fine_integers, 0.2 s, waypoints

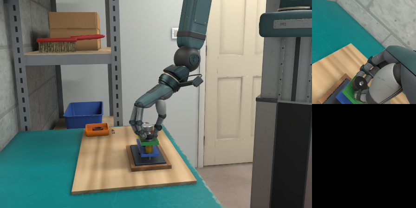R 540 -300 100, 13 3 -99, 74 -66 8, 20, tips 8 28 123, 23 63 125, 5 63 124. Base. Camera 1235 104 350, -86 -47 -21, -48 88 -1
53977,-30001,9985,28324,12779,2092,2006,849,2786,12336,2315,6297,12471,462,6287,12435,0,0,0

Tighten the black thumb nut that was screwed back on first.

53840,-30015,9956,29814,9124,5281,426,2352,6385,10737,2055,4439,11781,495,4626,11692,-9,0,-6
